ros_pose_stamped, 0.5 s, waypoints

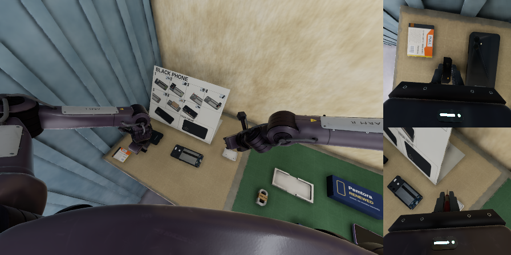R 462 -134 972, 48 23 -85, 42 -91 0, 10. L 438 306 867, 13 35 -93, 94 -35 0, 21. Base. Head 5 54. Camera 128 6 1510, 58 5 -81, 9 -100 0
right_pose: {position: {x: 0.4616, y: -0.1339, z: 0.9721}, orientation: {x: -0.939, y: -0.206, z: -0.270, w: 0.061}}
right_gripper: {position: 0.0105}
left_pose: {position: {x: 0.4381, y: 0.3064, z: 0.8669}, orientation: {x: -0.807, y: -0.559, z: -0.158, w: 0.109}}
left_gripper: {position: 0.0209}
base: {forward: 0.0000, left: 0.0000, turn_left: 0.000}
head: {pan: 0.089, tilt: 0.942}

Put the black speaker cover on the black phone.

right_pose: {position: {x: 0.4620, y: -0.1334, z: 0.9720}, orientation: {x: -0.939, y: -0.206, z: -0.270, w: 0.061}}
right_gripper: {position: 0.0001}
left_pose: {position: {x: 0.4344, y: 0.2910, z: 0.8919}, orientation: {x: -0.831, y: -0.526, z: -0.152, w: 0.101}}
left_gripper: {position: 0.0180}
base: {forward: -0.0001, left: -0.0001, turn_left: 0.000}
head: {pan: 0.091, tilt: 0.943}
